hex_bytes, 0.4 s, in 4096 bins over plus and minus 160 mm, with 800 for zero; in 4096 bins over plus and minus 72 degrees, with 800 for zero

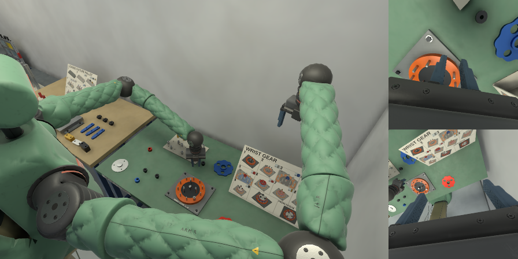R 346 550 592, 0 100 0, 69 0 -73, 110. L -19 1046 854, -1 100 0, 100 1 1, 26. Base. Camera 1159, -2 67 74, 100 3 0

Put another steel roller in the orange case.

7FD7FF7FE800800800000CB385E830800800800C3B800800800
